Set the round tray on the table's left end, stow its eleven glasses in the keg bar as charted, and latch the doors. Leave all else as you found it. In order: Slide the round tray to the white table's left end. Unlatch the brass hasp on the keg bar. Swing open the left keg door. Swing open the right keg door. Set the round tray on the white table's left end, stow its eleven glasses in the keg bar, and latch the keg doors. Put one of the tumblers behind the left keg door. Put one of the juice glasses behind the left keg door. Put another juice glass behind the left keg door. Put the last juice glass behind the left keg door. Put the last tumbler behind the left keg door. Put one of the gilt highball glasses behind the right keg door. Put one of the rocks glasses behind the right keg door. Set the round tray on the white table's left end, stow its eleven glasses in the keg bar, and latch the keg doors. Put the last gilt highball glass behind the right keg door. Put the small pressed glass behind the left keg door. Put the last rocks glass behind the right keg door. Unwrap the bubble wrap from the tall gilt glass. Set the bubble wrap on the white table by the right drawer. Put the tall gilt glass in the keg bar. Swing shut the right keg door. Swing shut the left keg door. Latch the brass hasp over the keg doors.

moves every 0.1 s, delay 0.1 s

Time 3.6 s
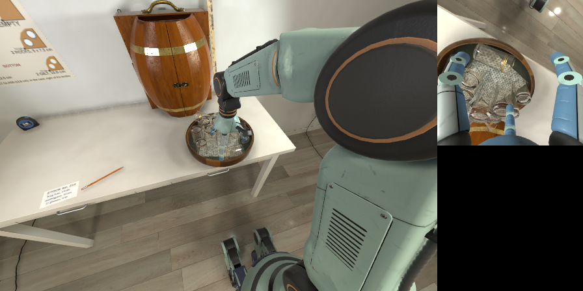C550 R508614351501600500404501473142t500418647i571541647m429541647e538514280 E484550

hold
R500498500
R500493500e500494500
R500487500e500487500
R500482500e500481500
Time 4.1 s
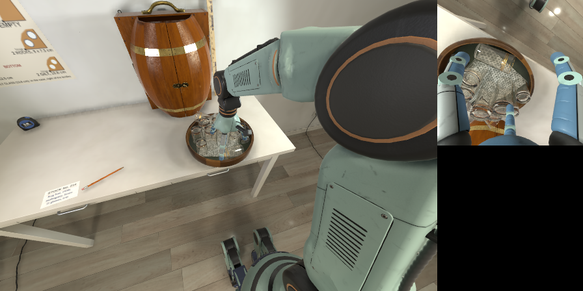C550 R508614352501600500404501473142t500418647i571541647m429541647e538514280 E484550

R500477500e500479499
R500474501e500478498
R500475501e500479499
R500478500e500480499
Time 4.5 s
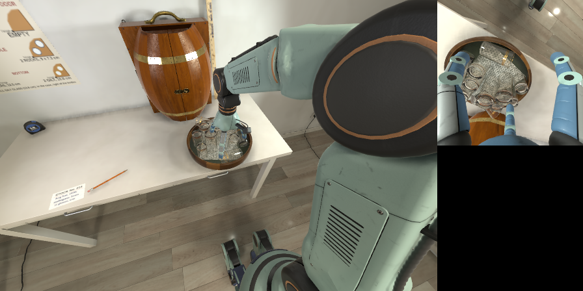C550 R508612353501600500404501473142t500418647i571541647m429541647e538514280 E484550

R499479500e500480499
R499480500e500480500
R500480501e500479500
R500480501e500478500
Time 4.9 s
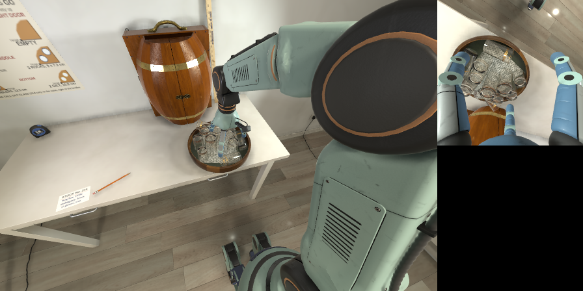C550 R507612354501600500404501473142t500418647i571541647m429541647e538513281 E484550

R500477501e500477500
R500478500e500477500
R500479500501500500500e500476500
R500481501e499476501
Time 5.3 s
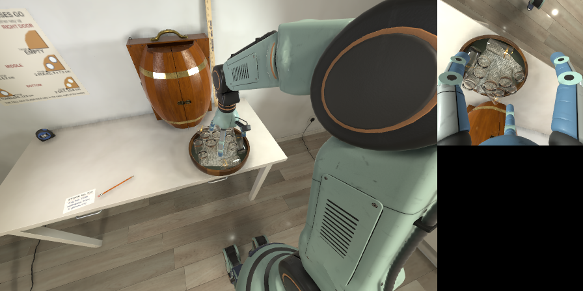C550 R507611355500600501404501473142t500418647i571541647m429541647e538513281 E484550

R500480500e499475502
R500481500e499475503
R500486500499500500500e498476505
R500492499e498482505
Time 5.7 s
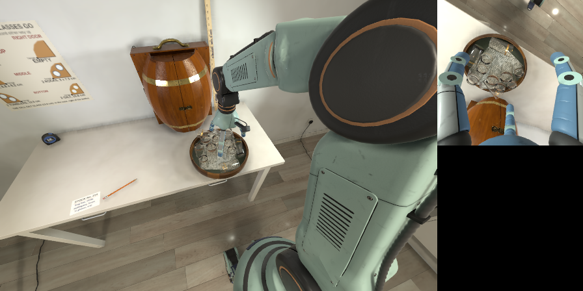C550 R507613355500600501404501473142t500418647i571541647m429541647e537512283 E484550

R500499499
hold
R501499497
hold
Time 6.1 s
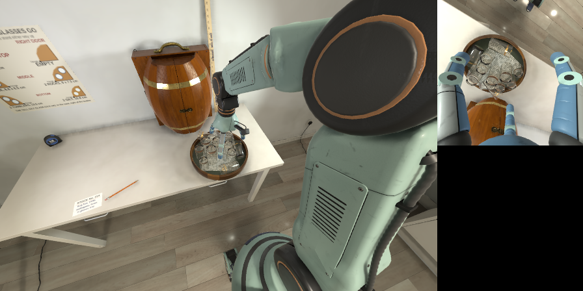C550 R507615355500600500404500473142t500418647i571541647m429541647e536512284 E484550

hold
hold
B501502500
B502504500
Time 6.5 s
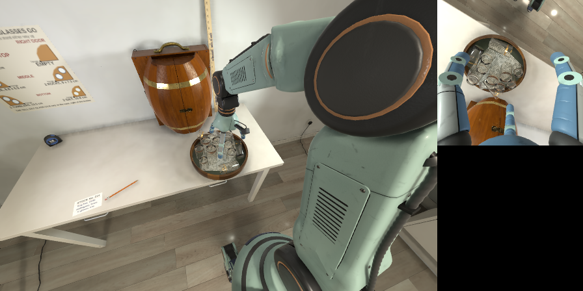C550 R507615355500600500404500473142t500418647i571541647m429541647e536512284 E484550

B504507500
B505510500
B506514500
B508516500
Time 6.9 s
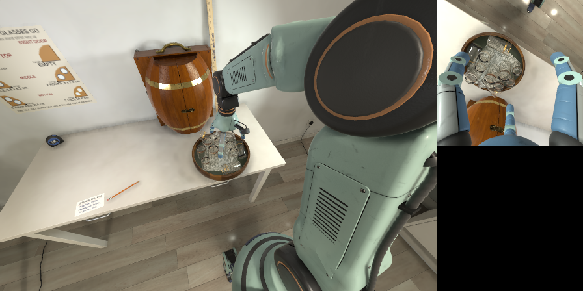C550 R507615355500600500404500473142t500418647i571541647m429541647e536512284 E484550

B509519500
B510521500
B512524501
B513526501
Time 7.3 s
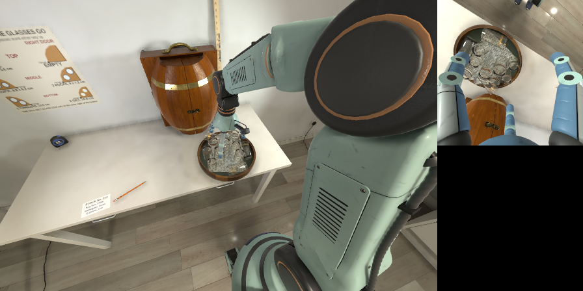C550 R507615355500600500404500473142t500418647i571541647m429541647e536512284 E484550

B514528500
B514530500
B515532500
B516534500
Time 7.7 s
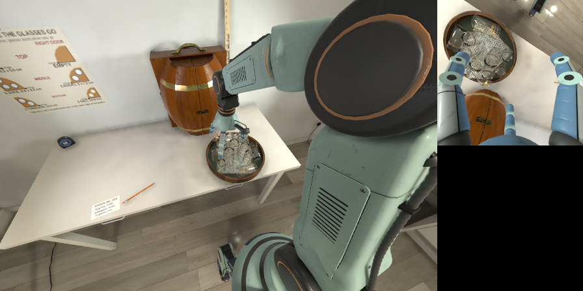C550 R507615355500600500404500473142t500418647i571541647m429541647e536512284 E484550

B518536500
B518537501
B518538501
B519539500
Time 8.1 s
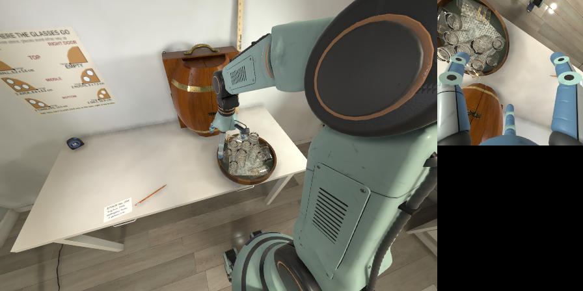C550 R507615355500600500404500473142t500418647i571541647m429541647e536512284 E484550

B519539500
B519539500
B519540501
B519539501
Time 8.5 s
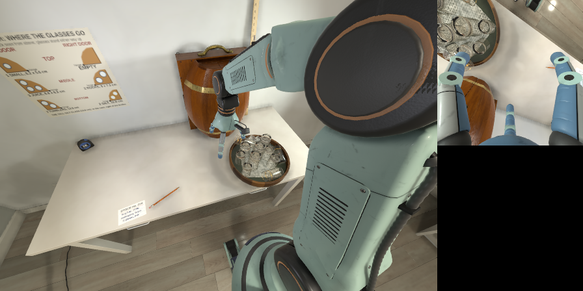C550 R507615355500600500404500473142t500418647i571541647m429541647e536512284 E484550

B519539500
B519540500
B519538500
B519538501
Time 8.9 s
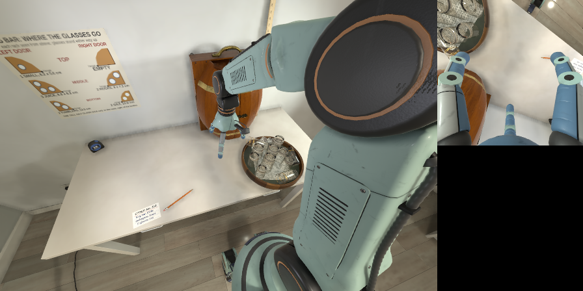C550 R507615355501600500404501473142t500418647i571541647m429541647e537512284 E484550

B518537501
B517536500
B516534500
B515532500
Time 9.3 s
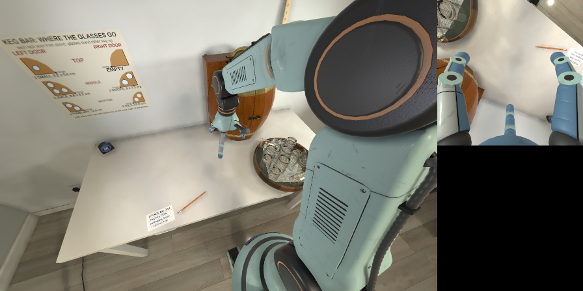C550 R507615355501600500404501473142t500418647i571541647m429541647e537512284 E484550

B515530500
B514529500
B513527501
B512524501
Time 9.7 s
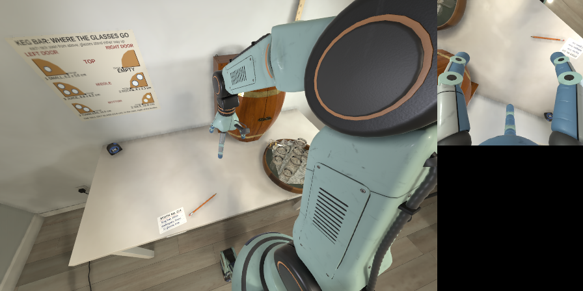C550 R507615355500600500404501473142t500418647i571541647m429541647e537512284 E484550

B511521500
B509519500
B508516500
B506514500
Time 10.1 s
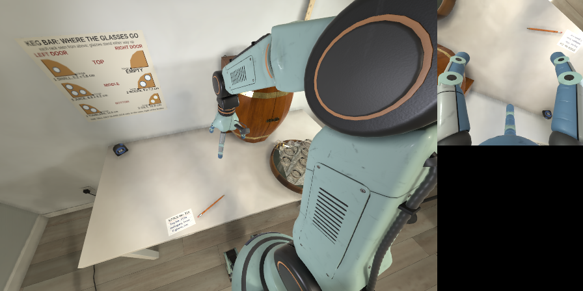C550 R507615355501600500404501473142t500418647i571541647m429541647e537512284 E484550

B505511500
B504508500
B503505500
hold
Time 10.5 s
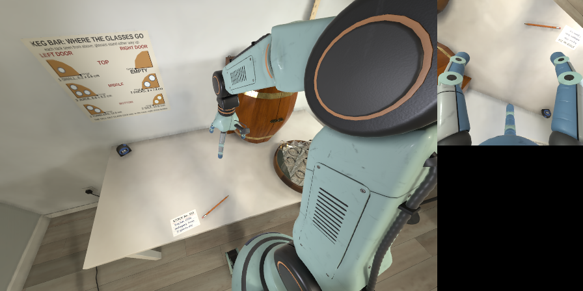C550 R507615355501600500404501473142t500418647i571541647m429541647e537512284 E484550

hold
hold
E506496
E524486
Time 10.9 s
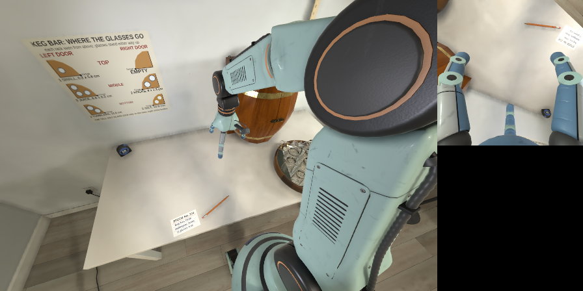C550 R508615355500600500404500473142t500418647i571541647m429541647e537512284 E485550

E545474
E553470
E541476
hold
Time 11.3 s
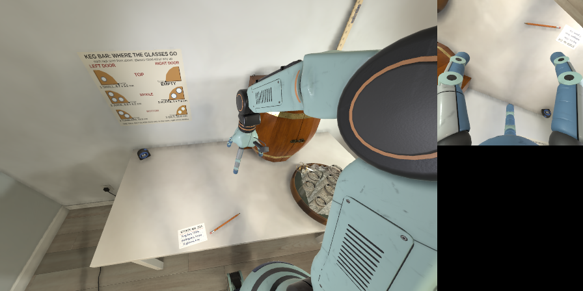C544 R530617350500600500400500492142t500418647i571541647m429541647e546514275 E495544

hold
hold
hold
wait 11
R519511493499498501500
